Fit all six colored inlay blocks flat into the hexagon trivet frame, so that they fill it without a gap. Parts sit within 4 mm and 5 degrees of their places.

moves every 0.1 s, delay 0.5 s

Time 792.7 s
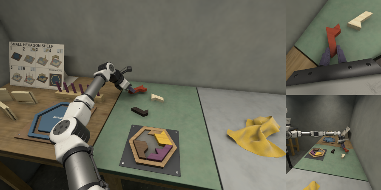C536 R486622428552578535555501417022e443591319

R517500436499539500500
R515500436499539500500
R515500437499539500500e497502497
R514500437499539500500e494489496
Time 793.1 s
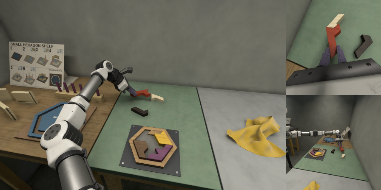C536 R491620409562578513519501402022e437594314

R512500437499539500500e492475496
R511500438499539500500e493468496
R511502440499538500500
R509503449499532500500
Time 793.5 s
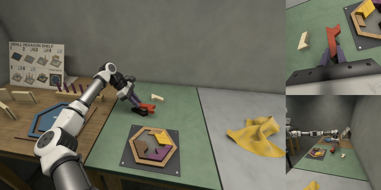C536 R498620383559578479465501406022e435596312

R507504463499523500500
R504502478500514500500
R502501490500507500500
hold
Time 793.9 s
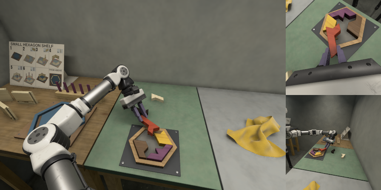C536 R503620357538578451421500439022e432587310

hold
R500502501e500497500
R501503501499501500500e500494500
R500505501e500491501
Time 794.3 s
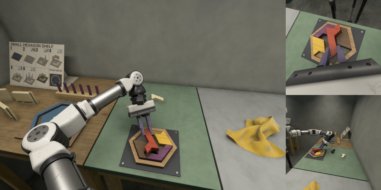C536 R505622343522578442406500465022e433588310

R500507501e499492500
R500507501e499494499
R500507500500499500500e499494499
R500508500
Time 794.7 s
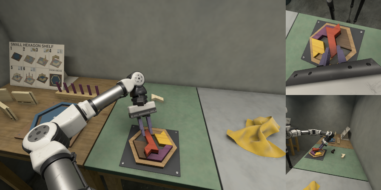C536 R505623343522578441406500466022e433587311

R500507500
R500507500
R500507500
R500505500
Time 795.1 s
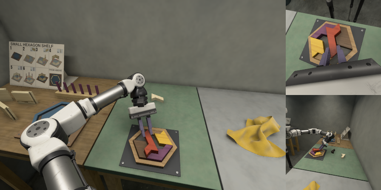C536 R505625343521577440406500466022e433584311

hold
hold
R500501500500501500514
Re499481499
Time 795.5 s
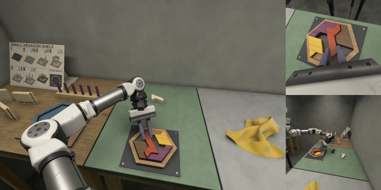C536 R505629343522577441406500466022e433586310

R500501500500500500500e500480499
Re499487499
hold
hold
R500495501
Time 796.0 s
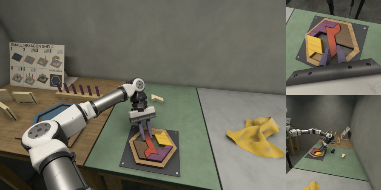C536 R505629343521577440406500466022e433585311

R499481503501499500500
R498477511505496502500
R497486525510490504500
R495497539515486507500
